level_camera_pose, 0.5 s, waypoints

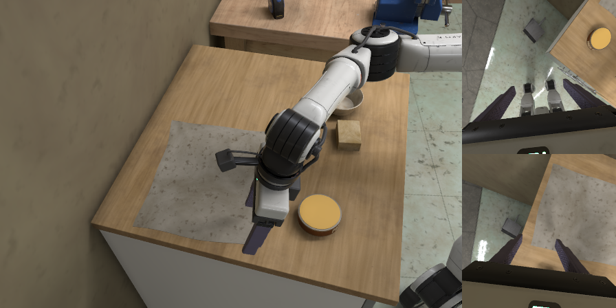R -1 683 387, -24 97 2, 8 0 100, 88. L 356 551 241, 0 100 0, -47 0 88, 128. Camera 730, -4 77 63, 100 6 0
R500671347476597502508500600088 L589638310500600500453500588128

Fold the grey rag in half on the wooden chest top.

R500676347477597505520500598030
